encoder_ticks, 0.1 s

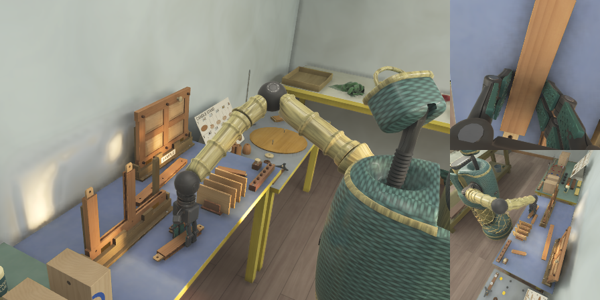R joints 111 19 57 107 104 61 -1, 669 42 21, 0 0 -100, 98 -19 0, 50. Torso joints 528. Base. Camera 88 1049 995, 36 -81 -46, -89 -45 8
3311,2268,2700,3260,3228,2744,2032,50,528,0,0,2048

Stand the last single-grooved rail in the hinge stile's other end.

3311,2269,2701,3260,3229,2745,2026,27,528,0,0,2048
